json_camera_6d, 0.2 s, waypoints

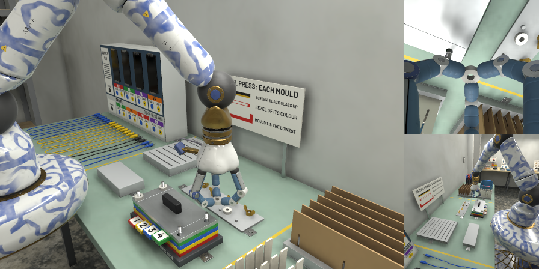R 34 150 678, 2 93 36, 84 -21 50, 17, tips 0 -17 132, 14 8 132, -14 8 132. Base. Camera 473, -2 -94 -35
{"arm": {"position": [0.034, 0.150, 0.678], "rotation": [-0.541, -0.289, 0.790, 0.841, -0.212, 0.498], "gripper": 0.017, "thumb": [0.000, -0.017, 0.132], "index": [0.014, 0.008, 0.132], "middle": [-0.014, 0.008, 0.132]}, "base": [0.000, 0.000, 0.000]}

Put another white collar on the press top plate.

{"arm": {"position": [-0.004, 0.159, 0.643], "rotation": [-0.587, -0.278, 0.760, 0.809, -0.220, 0.545], "gripper": 0.003, "thumb": [0.000, -0.015, 0.130], "index": [0.011, 0.006, 0.130], "middle": [-0.012, 0.007, 0.130]}, "base": [0.000, 0.000, 0.000]}
